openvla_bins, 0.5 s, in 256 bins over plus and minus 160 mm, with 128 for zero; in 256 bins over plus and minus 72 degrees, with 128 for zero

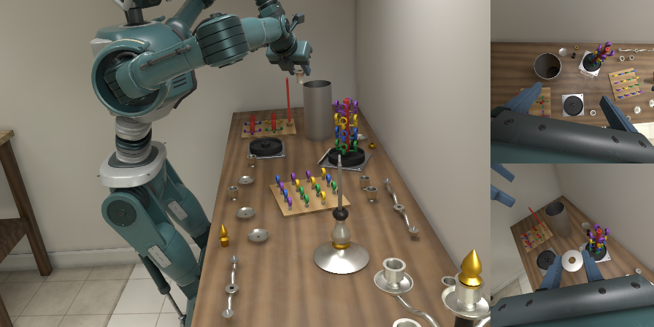R 154 -264 1296, 40 32 86, 88 12 -45, 36. L 135 -403 1492, 49 84 25, -28 42 -86, 110. Base. Camera 1439, -10 -91 -41

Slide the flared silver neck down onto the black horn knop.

137 133 114 128 127 127 0 128 128 128 128 128 128 255 128 128 128
